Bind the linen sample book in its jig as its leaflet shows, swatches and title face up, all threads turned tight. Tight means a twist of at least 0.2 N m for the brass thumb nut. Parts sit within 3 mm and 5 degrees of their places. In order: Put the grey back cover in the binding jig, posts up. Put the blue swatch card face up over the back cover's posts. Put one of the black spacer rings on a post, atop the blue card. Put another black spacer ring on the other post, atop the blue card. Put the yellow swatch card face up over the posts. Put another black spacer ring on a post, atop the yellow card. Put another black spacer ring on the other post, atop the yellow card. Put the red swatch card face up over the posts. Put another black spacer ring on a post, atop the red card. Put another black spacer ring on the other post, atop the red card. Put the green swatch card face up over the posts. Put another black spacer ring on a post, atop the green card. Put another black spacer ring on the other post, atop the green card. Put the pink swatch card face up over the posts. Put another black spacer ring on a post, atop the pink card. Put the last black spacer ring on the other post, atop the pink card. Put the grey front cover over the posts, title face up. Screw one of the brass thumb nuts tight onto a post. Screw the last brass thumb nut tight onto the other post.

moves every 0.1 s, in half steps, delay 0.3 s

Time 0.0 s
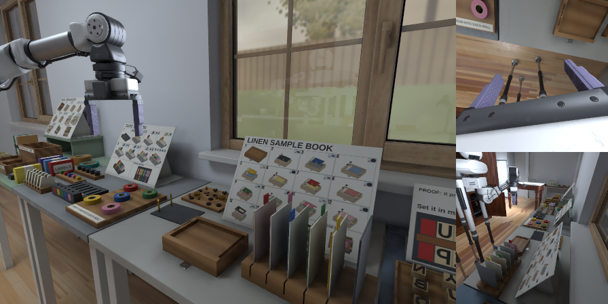C513 R427523397500600500598500481110e341484409

hold
B501501496
B504505486
B508510471
B512514456
B516518444
B519521435
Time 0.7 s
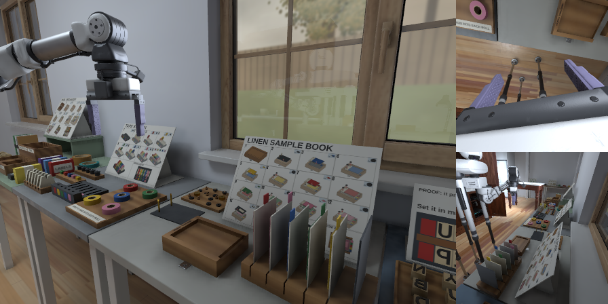C513 R431523396500600500597500478110e344484411

B521523429
B521523426
B521523426
B520522429
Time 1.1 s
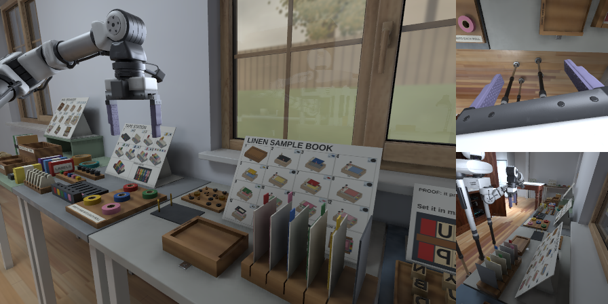C513 R447523390500600500591500458110e362484421

B519520435
B516517445
B512514457
B507509471
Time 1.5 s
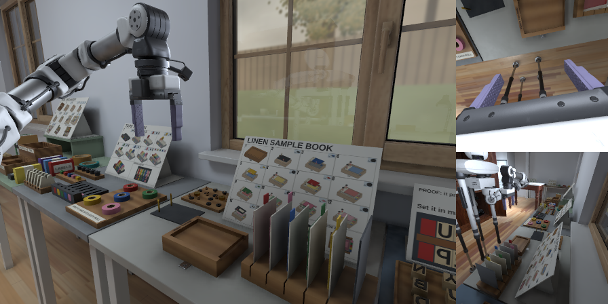C513 R459523382500600500582500443110e385484428

B503505486
hold
hold
hold
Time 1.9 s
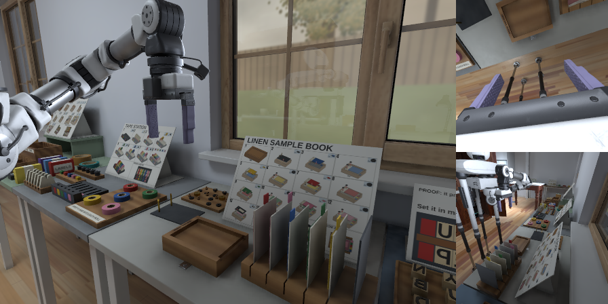C513 R466523377500600500576500435110e396484430

hold
hold
R500498497
R498494489497498500500
R493488474492498499500e508506501
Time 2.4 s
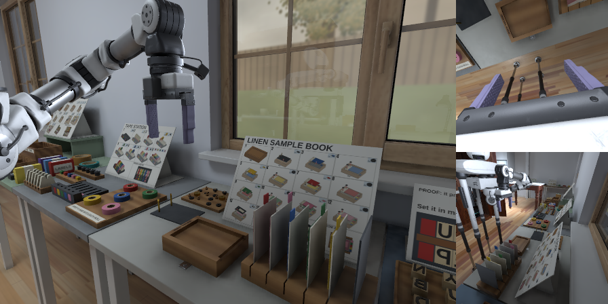C513 R465523377500600500576500436110e395484430

R488480458487496500500e515514505
R482470445481494503500e522518505
R474462433478494505500e528518505
R463452423474494507500e532522504
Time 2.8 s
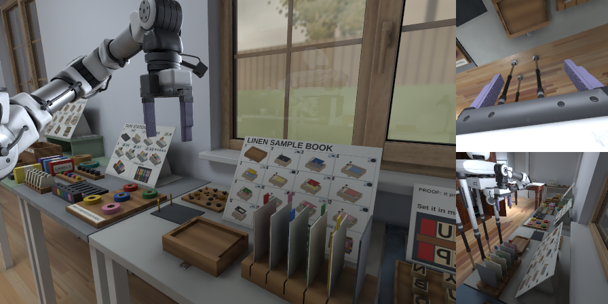C513 R464520372500600495578496437110e397485430

R451442418471494509500e538526504
R436434416468494515500e542532503
R418426420467496520500e549536502
R400420430467498526500e554540498
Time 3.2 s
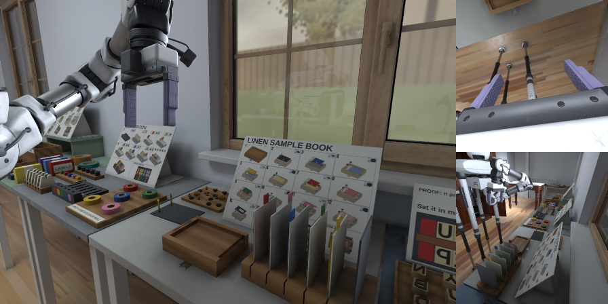C513 R457511357497597477581489442110e403489431

R382412443468502530500e560544496
R367408461472508535500e567548492
R355408487476514536500e573550487
R347414515480518535500e580552479
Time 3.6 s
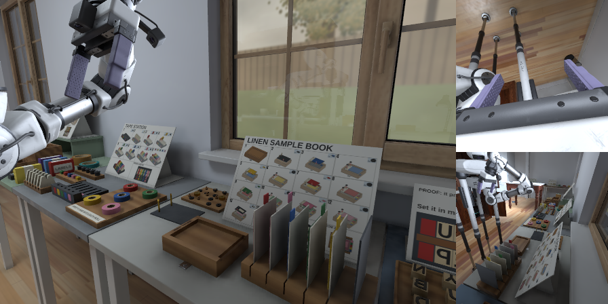C513 R434492341480587454583490445110e413497431

R348424544485524531500e582550472
R354440567490528525500e585546464
R367458585494530521500e587540454
R379478599500532516500e592530442
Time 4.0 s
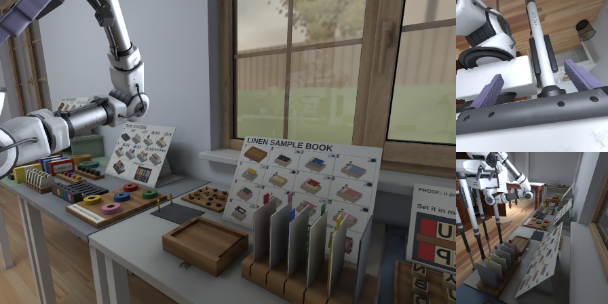C513 R407477344459575448578499437110e428506427

R395500605505532509500e593520431
R414520600510528502500e588504422
R433536584512522495500e585486409
R447548564515514490500e577468402
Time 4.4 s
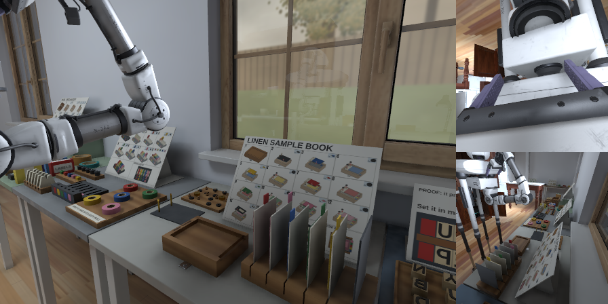C513 R382472363442569458563505423110e446512416

R458556544514510485500e566456399
R467558526508506482500e552440395
R472560513504502480500e541432394
R478560505502500480500e526428398
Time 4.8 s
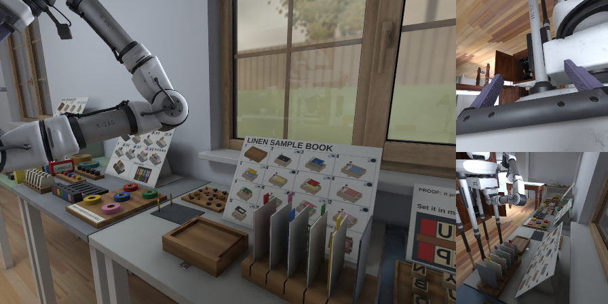C513 R370481377443576470555509417110e461507398

R483562502498502483500e518434401
R487560500493502485500e509436406
R493556501491502487500e500440413
R496550501491504489500e495446423
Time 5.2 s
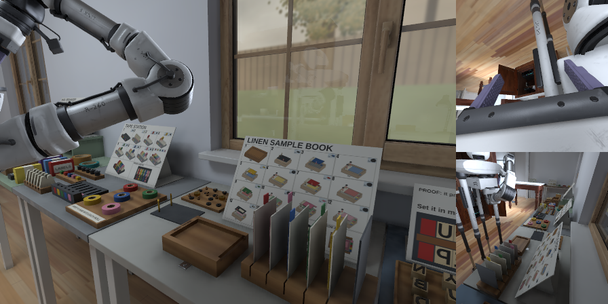C513 R365496378455584471555501417110e467493377

R498546501491506492500e491454431
R501540502490506495500e488460439
R503536500492504497500e487466448
R503528500493504498500e488472458
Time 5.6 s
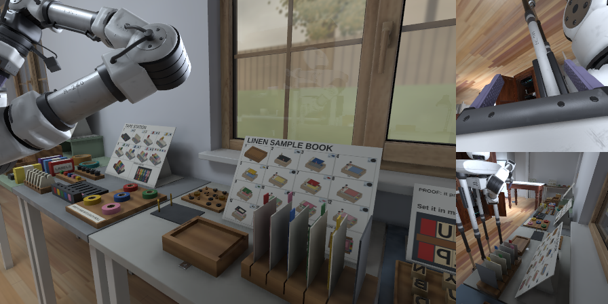C513 R364506379460585466553491415110e466481361

R503522500495504497500e490476469
R503516500496504498500e492484478
R501510502e494490487
Re496496493
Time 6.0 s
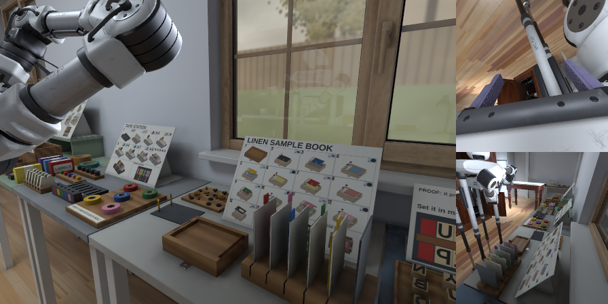C513 R365511379461584463550486415110e464475352

R500502500500500500500
hold
hold
hold
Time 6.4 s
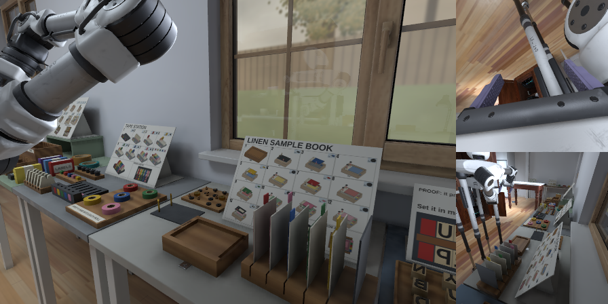C513 R365512379460584463549485414110e463474350

R503500503
R507502515502504499500
R516506534504508499500e508514506
R528510555507514496500e516526513
R542516577510520494500e522534513
R556522597512526492500e523542515
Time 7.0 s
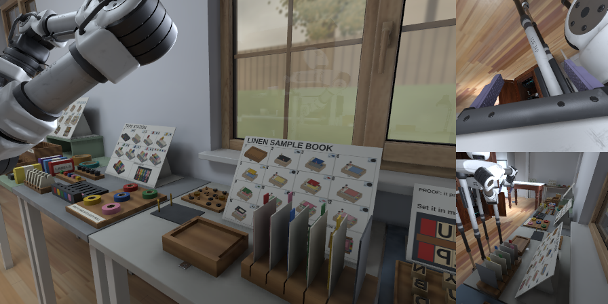C513 R366513381460584464548486413110e463475350

R571534610513532491500e526554518
R584546623512538490500e527562519
R598560629511544485500e527566522
R609574630508548482500e524570525
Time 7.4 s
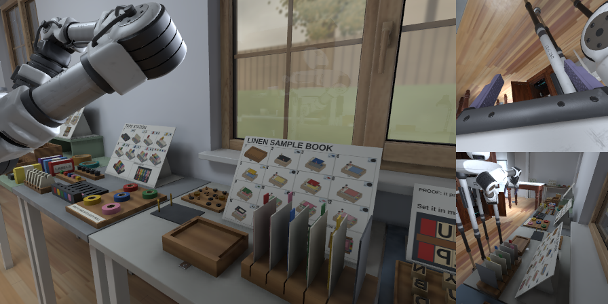C513 R375517397459588476534490406110e468484354

R618588625506550479500e519572526
R623602616503550476500e516576525
R623612603501548473500e514576525
R618618586498546473500e510574523
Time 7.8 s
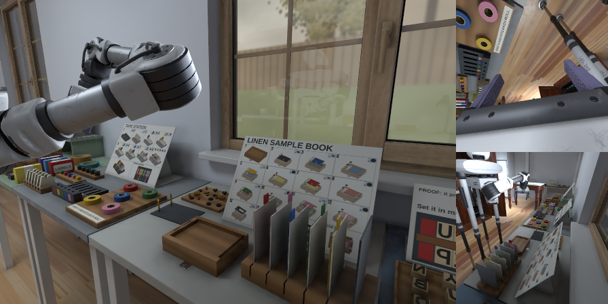C513 R396530424463593494503494400110e473499359

R610620569495542473500e505566522
R600614552495538473500e501558520
R584602536496532474500e500554516
R568586524496524477500e500548513
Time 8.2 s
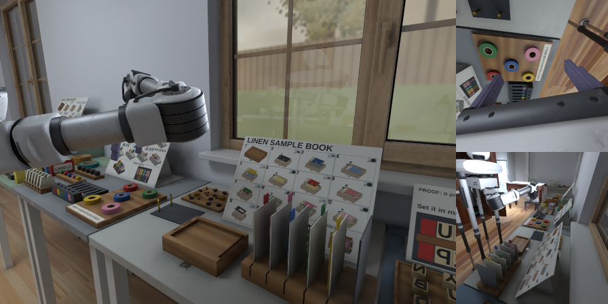C513 R420553443479598502469495405110e475514364

R551568517497518481500
R535548510497512487500
R520524504499508493500
Re500512500
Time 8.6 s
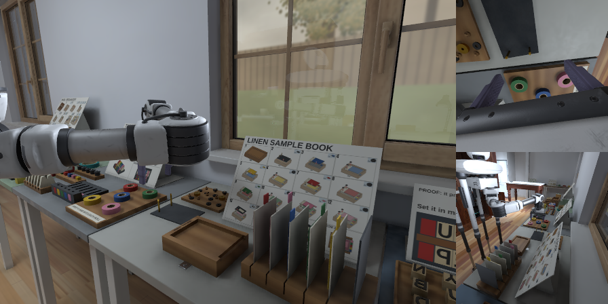C513 R436573450495600500450498413110e475524367

hold
hold
hold
hold
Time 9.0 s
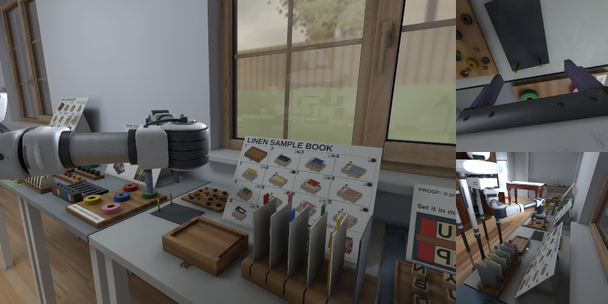C513 R439578451500600500446500416110e475526367

R498522510500498500472
R494546521
R494570524500498500500
R496578520500498500500
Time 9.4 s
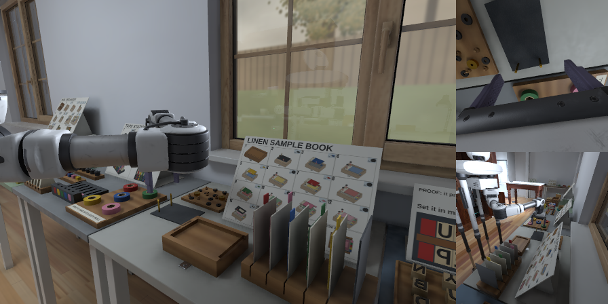C513 R439578451500600500446500416110e475526368

R498570510
R498556504
R500532500
hold
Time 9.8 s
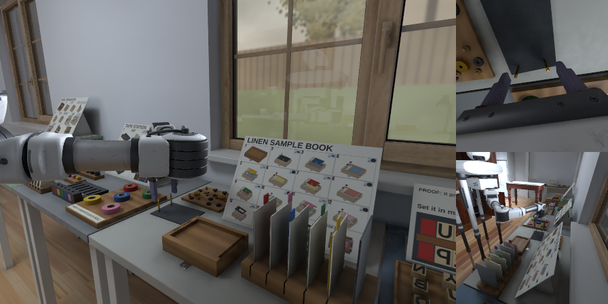C513 R438592455500600500447499415082e474533372

hold
R500498500500500500470
R500500500
hold
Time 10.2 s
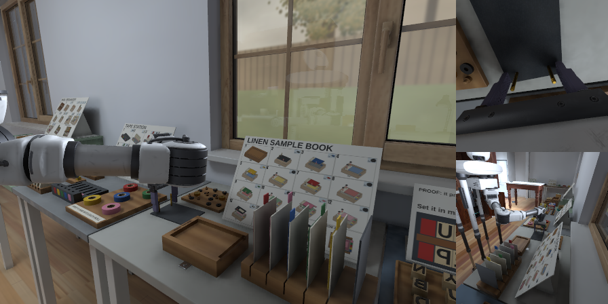C513 R438598456500600500447500415082e474535372

hold
hold
hold
hold
hold
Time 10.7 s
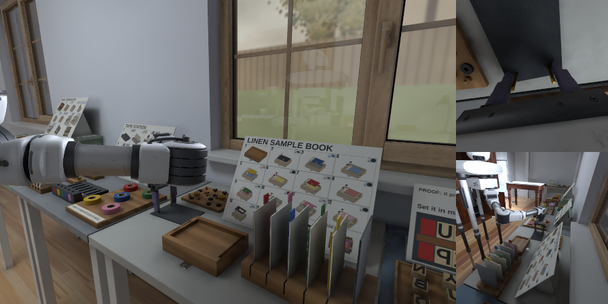C513 R438598456500600500447500415065e474535372

R502476496
R508450488
R521434463
R536436438500502500500e517474428
R547448417500504500500e516482405
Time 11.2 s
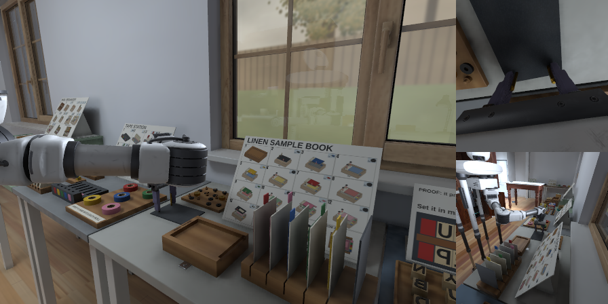C513 R438595455500600500448500415065e474532370

R552464408e511484396
R556478402499504498500e504488391
R557488401499504498500e497494386
R557494401500504500500e487500387
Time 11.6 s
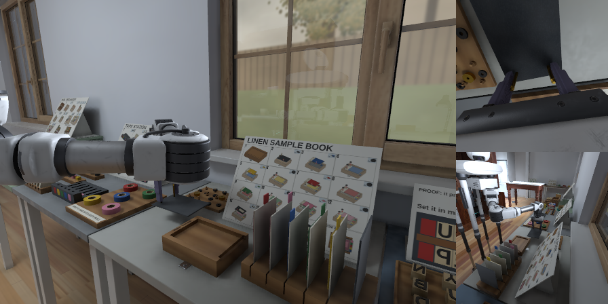C513 R447582439500600501446500416065e477527353

R557500401498504501500e482502389
R556504402497504500500e475500395
R552512408497504500500e472508406
R541516431
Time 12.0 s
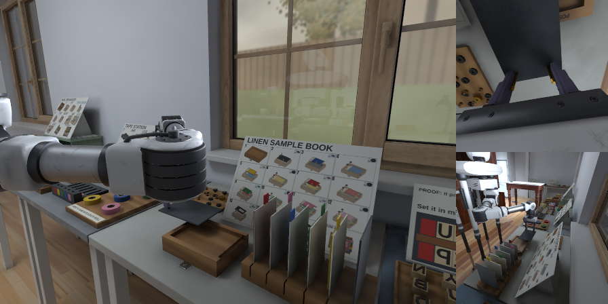C513 R458580421500600501444501417065e475527329

R526524457500502500500
R513518481
hold
hold
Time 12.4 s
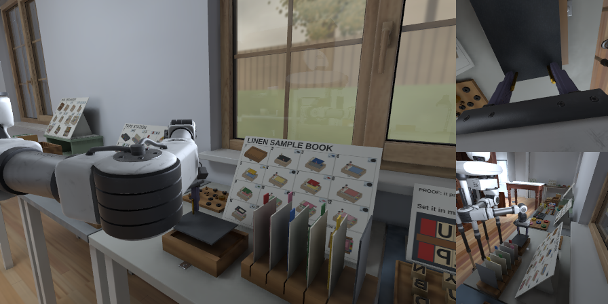C513 R468584404499600500442500419065e470529313

hold
R504500499494498500500
R506500498490496501500
R506506498
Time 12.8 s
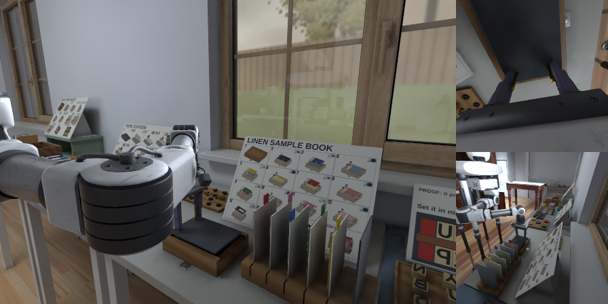C513 R468585403500600500442500419065e470530312

R503510500
R500510506
R497506508
R497506505506500500500
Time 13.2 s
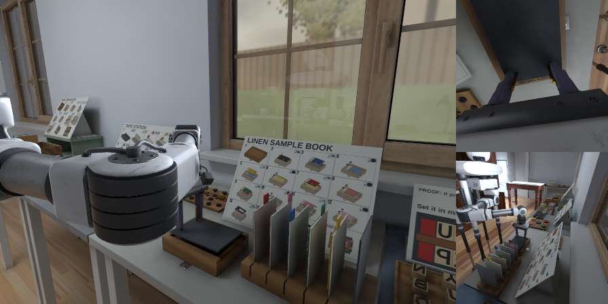C513 R469586403499600496443496418065e470529314

R498508501510500499500
R497510500508500501500
R497512500
R497510500
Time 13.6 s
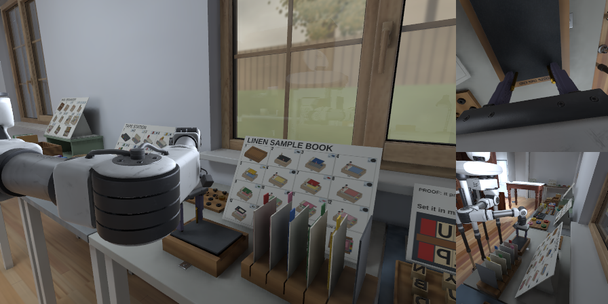C513 R469588404499600498443498418065e470531313

R499506498
hold
R498502501
hold
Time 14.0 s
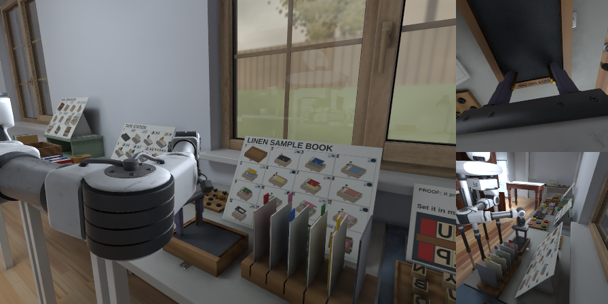C513 R469590404499600500443500418065e469532312

hold
R498500501501500502511
hold
hold
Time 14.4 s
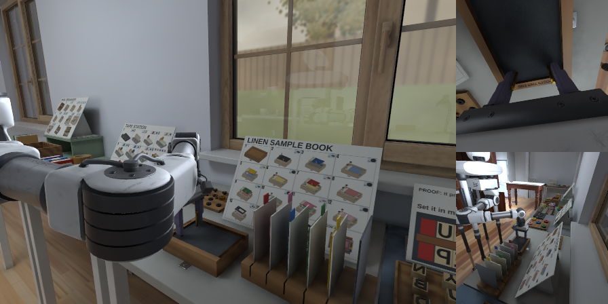C513 R469590404499600500443500418065e470532312

hold
hold
hold
hold
hold
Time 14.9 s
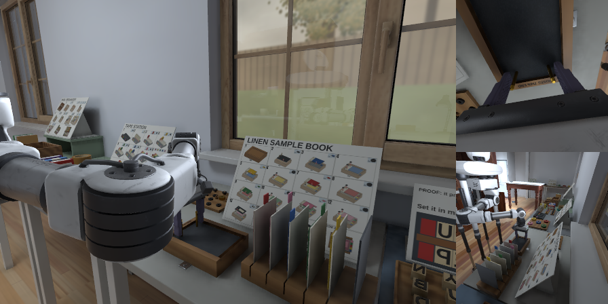C513 R469590404499600501443500418076e469532312

R500476500
R503450497499500498534
R521430487497500497500
R542426475496502495500
R564430461495502494500
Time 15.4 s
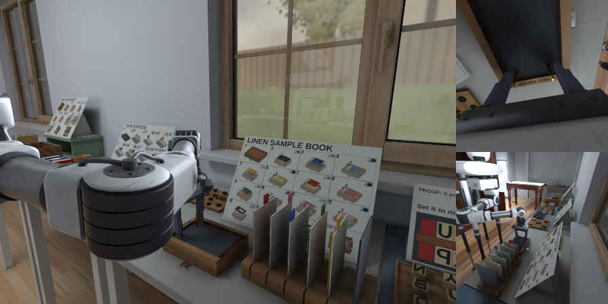C513 R469585404499600501443500418076e470530312

R576438453493502492500
R583444450493502492500
R583446450495502491500
R585446448495502491500e483444480
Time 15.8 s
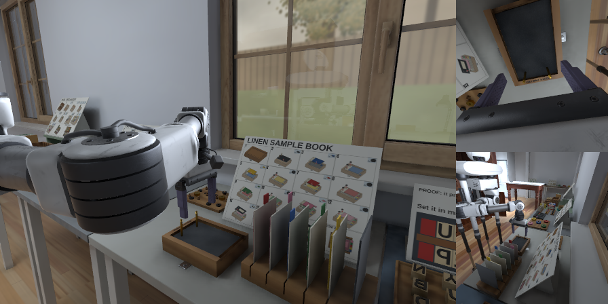C513 R481571397503600497442500418110e468520308

R585444448492502491500e484434487
R585444448492504491500
R583448450494504490500
R588454449494502490500
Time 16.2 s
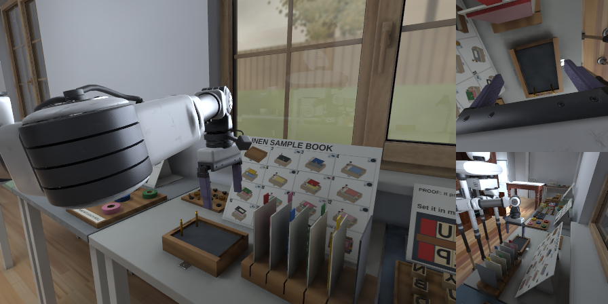C513 R500558385509599492441499419110e464510304

R591466446494502490500
R592486445492502491500
R588504446492502491500
R571512457493502492500
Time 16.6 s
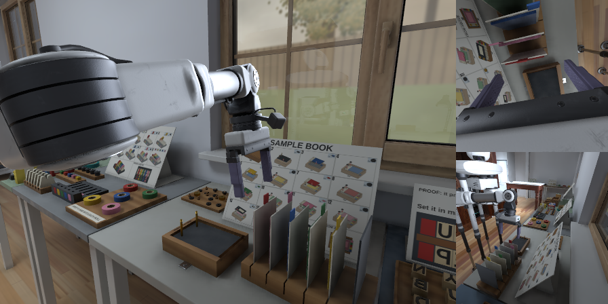C513 R516550376515598489439500420110e463504304

R552512469496502493500
R528508484
hold
hold
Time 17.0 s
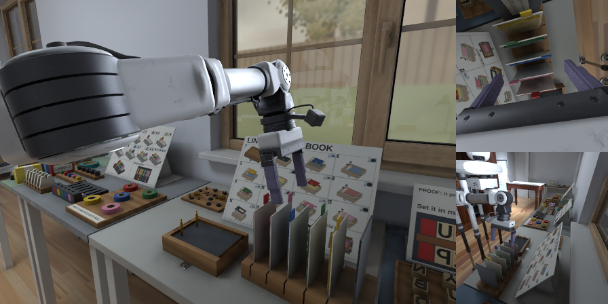C513 R531551366519597484438500421110e463504305

hold
hold
R504518505
R508538509500498500500
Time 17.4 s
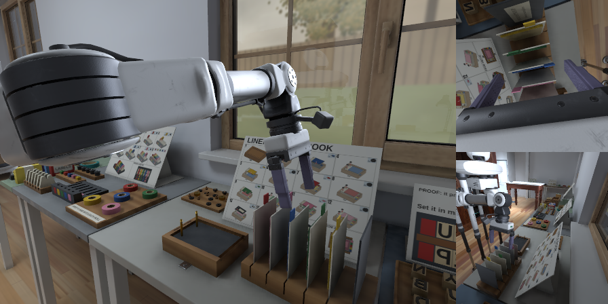C513 R532552366520597484438500421110e463504304

R507562508
R503574503
R500574500
R500564500500500500496
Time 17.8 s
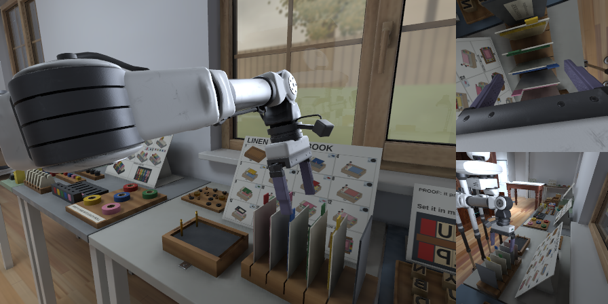C513 R533559367520597484439500421110e464508305

R500544500
R498524501
hold
R500502500500500500496
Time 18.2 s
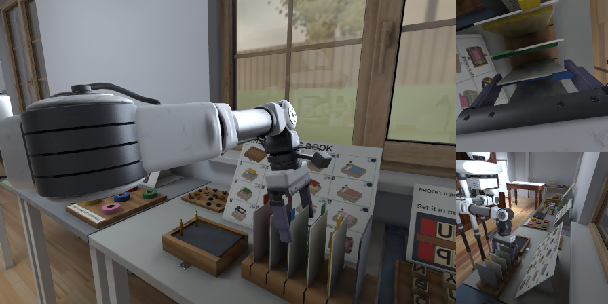C513 R533572367520597484439500421110e465514304

hold
R500500500500500500496
hold
R500500500500500500496
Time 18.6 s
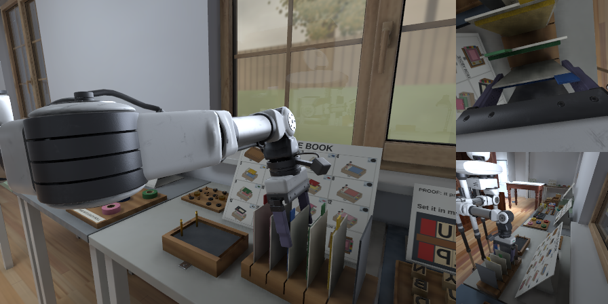C513 R533573367520597484439500421102e465514304

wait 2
R500480500
R500460500
R499446498e498482501
R495448494
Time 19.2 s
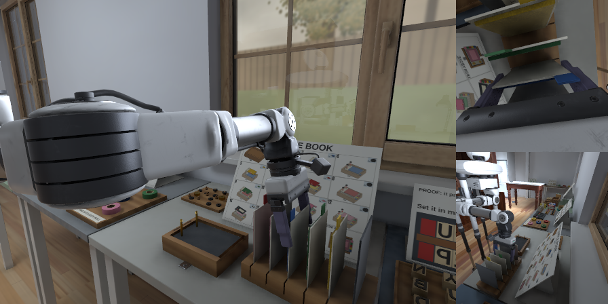C513 R533573367520597484439500421100e465514304

R482454473
R464460449
R448466424
R437468414
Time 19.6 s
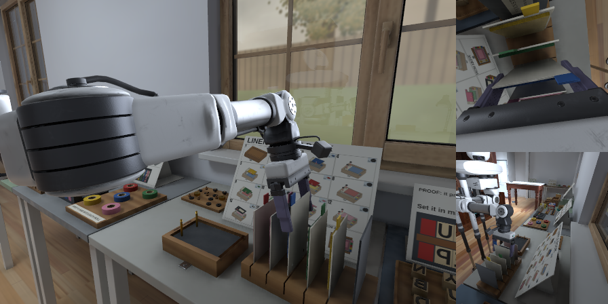C513 R532561365520597484439500421100e463509303

R423470426502500506500
R411472452508500512500
R407478506514498520500
R408484555518498527500
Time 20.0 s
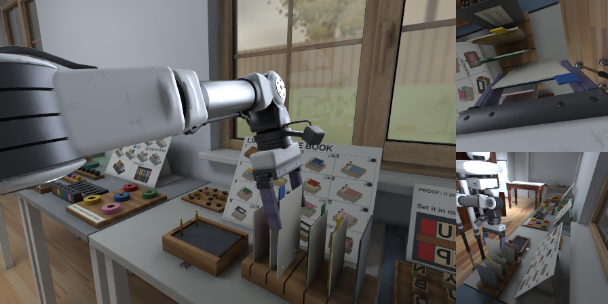C513 R522555351521597484439500421100e451506287

R410490585520496530500e515500514
R412492594522496531500e517488520
R419494599523496530500e524496525
R428498604522498529500e534514531
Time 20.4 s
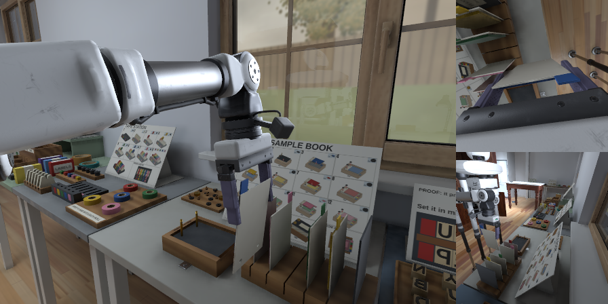C513 R503551354507600494440500420100e448506284

R446504612521498527500e549524548
R461508618518498524500
R461514615513498518500
R454520603510498512500
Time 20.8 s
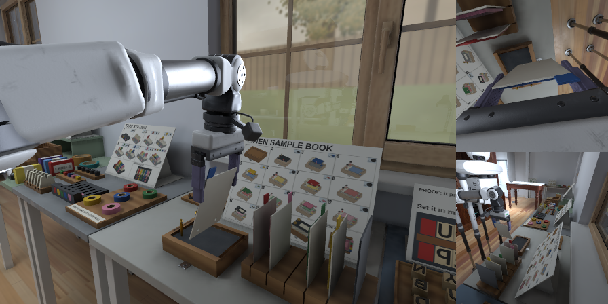C513 R487550374487599509442500419100e454507290

R455538570507498508500
R469554537
R494562508
R516558488
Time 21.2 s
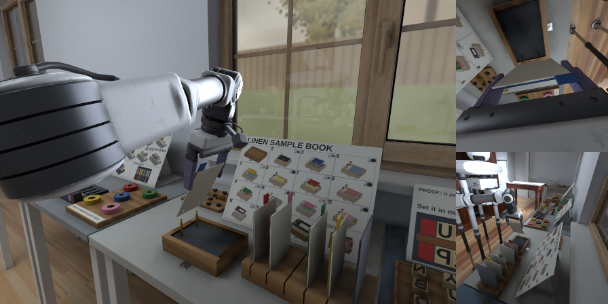C513 R478553396475595517443500418100e463511302

R529552478
R534548476
R531550478
R527554482
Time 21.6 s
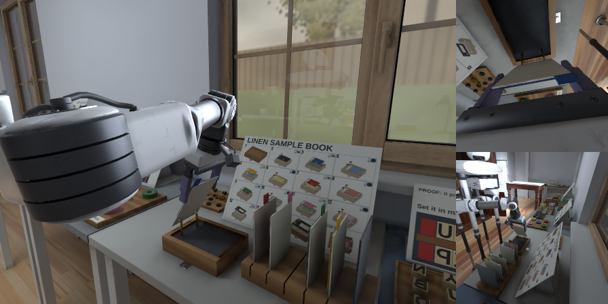C513 R479567397474595518443500418100e463518300

R516554488
R510548494
R505530496
R502512499
